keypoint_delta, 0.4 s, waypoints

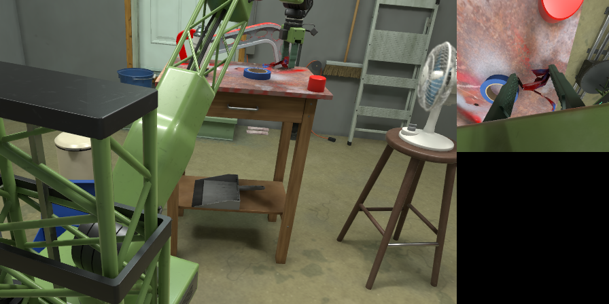R 248 274 1385, 0 100 0, 27 0 -96, 58. Base. Camera 1203, 4 43 90, 100 -8 0

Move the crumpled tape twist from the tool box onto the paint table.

R513552523503499492497499511 B500500500
